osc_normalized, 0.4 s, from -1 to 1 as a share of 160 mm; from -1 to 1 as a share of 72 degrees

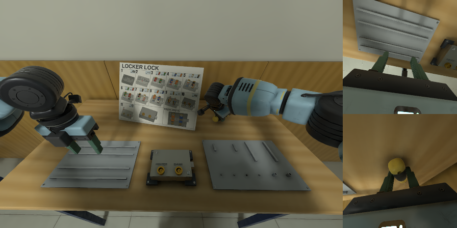R 681 -266 22, 29 -42 -86, 88 46 7, 33. L 411 261 125, 0 0 -100, 0 -100 0, 60. Base. Head 0 40. Camera 210 0 438, 77 0 -64, 0 -100 0

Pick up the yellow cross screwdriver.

[0.003, -0.100, 0.227, 0.000, 0.000, 0.000, 1.00, 0.000, 0.000, 0.000, 0.000, 0.000, 0.000, -0.09, 0.000, 0.000, 0.000, 0.000, 0.000]
